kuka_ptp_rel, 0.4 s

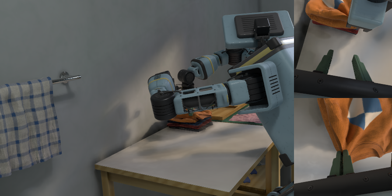R joints 142 0 -117 76 111 -79 59, 547 -6 853, 3 -17 -99, 15 -97 17, 4. L joints 111 44 -70 102 97 -75 -26, 542 124 895, 7 -51 -86, -99 -15 0, 47. Torso joints 321. Base. Camera -501 1437 1280, 68 -71 -18, -73 -68 -7

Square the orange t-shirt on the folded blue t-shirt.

R: PTP_REL {A1 -0.80, A2 -2.60, A3 -1.38, A4 -2.30, A5 -0.76, A6 -2.25, A7 0.18}
L: PTP_REL {A1 0.51, A2 -0.29, A3 -0.18, A4 -0.25, A5 -0.04, A6 -1.01, A7 0.32}
